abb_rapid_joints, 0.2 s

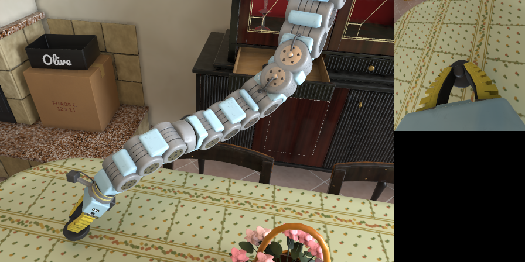R joints -22 12 16 15 4 -21 -148, 859 -56 116, 64 -24 -73, -36 -93 0, 19. Torso joints 334. Base. Camera 855 539 810, -44 -66 -61, -83 55 1
MoveAbsJ [-22.4,12.2,15.8,15.1,4.3,-20.8,-148.4], vmax, fine, tool0;
g_MoveTo 18.6;
Set_torso [334.5];
Set_base [0.0,0.0,0.0];

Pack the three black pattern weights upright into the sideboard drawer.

MoveAbsJ [-22.4,12.1,15.8,15.2,4.3,-20.9,-148.3], vmax, fine, tool0;
g_MoveTo 4.1;
Set_base [-4.5,5.7,-0.4];
